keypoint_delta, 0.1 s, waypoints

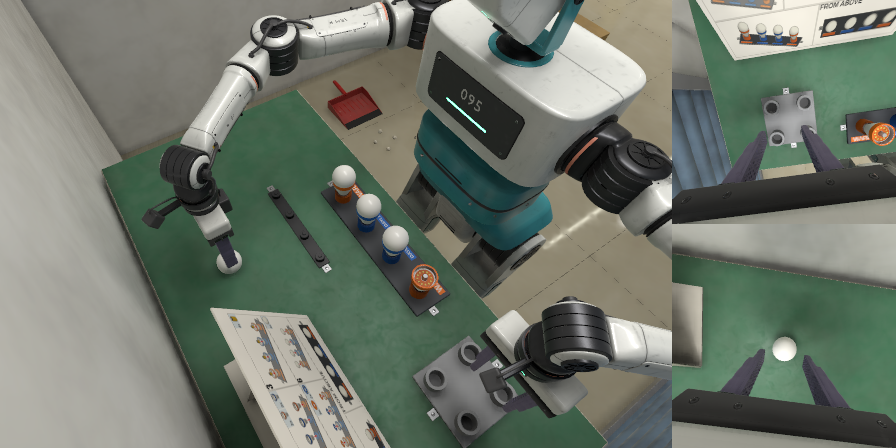R -230 765 422, 1 100 0, -55 1 84, 70. L 267 701 136, 0 100 0, -54 0 84, 64. Base. Camera 848, 1 85 53, 100 -1 0

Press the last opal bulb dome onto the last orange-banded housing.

R500502499498501501497500500 L500500499500499502501501502 B500500500
